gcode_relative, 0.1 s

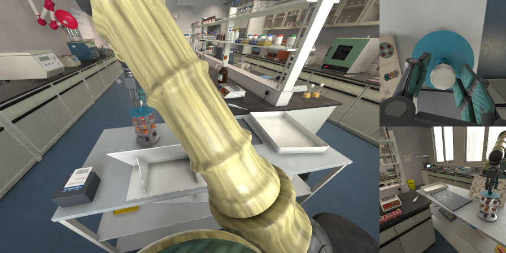R 848 -226 287, 0 0 -100, 72 -69 0, 52. Base. Head -37 36. Camera 120 -53 607, 65 -49 -59, -60 -80 0

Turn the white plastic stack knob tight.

G91 G1 X-0.3 Y-0.5 Z0.5 A0.3 B0.4 C5.9 S51.8
